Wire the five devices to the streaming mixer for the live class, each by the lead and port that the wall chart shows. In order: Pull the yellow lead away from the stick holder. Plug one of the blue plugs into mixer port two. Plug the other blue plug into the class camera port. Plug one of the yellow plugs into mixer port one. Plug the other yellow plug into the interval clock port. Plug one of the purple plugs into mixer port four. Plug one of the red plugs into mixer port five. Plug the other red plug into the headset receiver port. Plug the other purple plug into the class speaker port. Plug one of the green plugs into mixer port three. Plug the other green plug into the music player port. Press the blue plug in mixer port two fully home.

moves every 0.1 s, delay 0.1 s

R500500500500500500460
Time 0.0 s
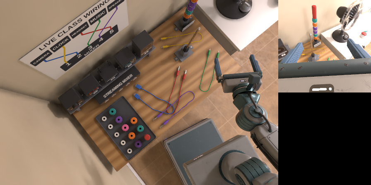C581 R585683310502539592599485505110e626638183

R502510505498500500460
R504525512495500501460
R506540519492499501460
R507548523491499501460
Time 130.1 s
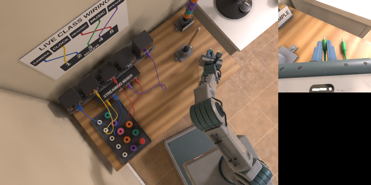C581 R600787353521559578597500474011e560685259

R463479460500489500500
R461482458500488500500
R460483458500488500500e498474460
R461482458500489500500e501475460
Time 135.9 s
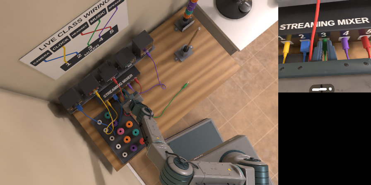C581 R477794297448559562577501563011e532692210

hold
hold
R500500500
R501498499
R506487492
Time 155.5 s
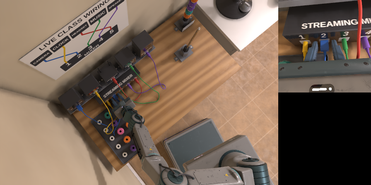C581 R467794290449559563578500563034e529698198

R503495496
R510484489
R516471482
R521462479501500500500
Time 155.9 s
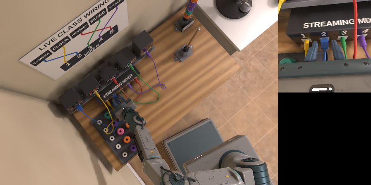C581 R470790287449559563578500563034e530696196

R523459479
R524457480
R524456481500501501500
R525456482501501501500
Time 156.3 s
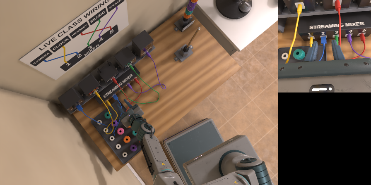C581 R479773278449559563578500563034e539680186

R524457482
R524457482
R522459484
R521463485501500501500
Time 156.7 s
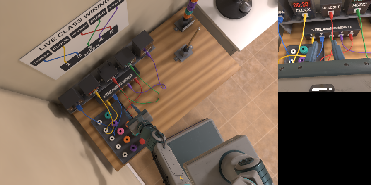C581 R489755271449558564578500562034e553666178

R517469487
R514474489
R510482493
R505491497
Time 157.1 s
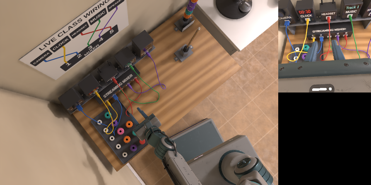C581 R496743266448557564578500563034e566657172

hold
hold
hold
hold
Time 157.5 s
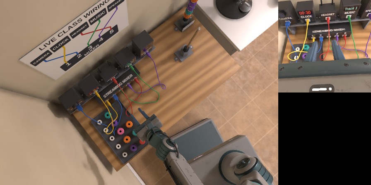C581 R496742265449557564578500562034e568656171

hold
hold
hold
hold
